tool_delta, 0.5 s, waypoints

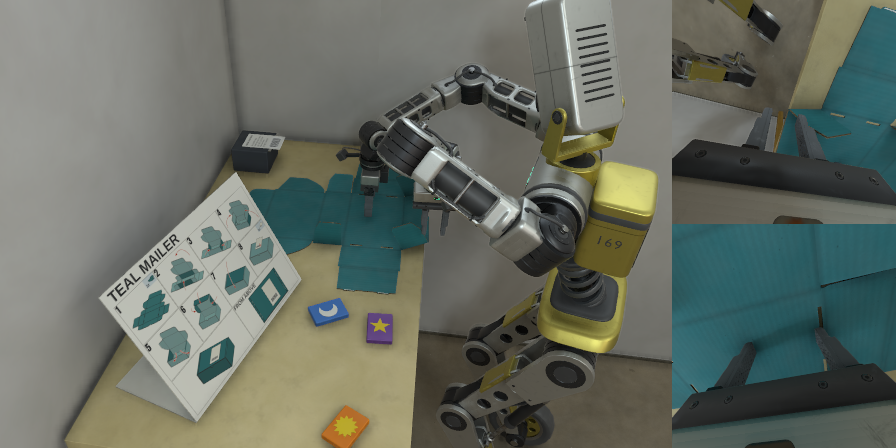R 94 945 1306, -1 100 0, 14 0 99, 83. L 237 883 1111, 1 100 0, -99 1 12, 34. Base. Camera 960, 0 62 79, 100 0 0

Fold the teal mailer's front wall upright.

R498500516500499499501 L471480526499500501501 B500500500
